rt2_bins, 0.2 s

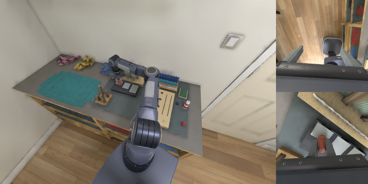R 513 -524 67, 0 0 -100, -60 -80 0, 21. L 481 292 497, 0 0 -100, 0 -100 0, 110. Base. Head -57 51. Camera 13 -65 747, 34 -52 -78, -84 -54 0

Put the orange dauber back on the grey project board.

0 132 130 138 128 128 128 254 129 128 128 128 128 128 0 128 128 128 128 128
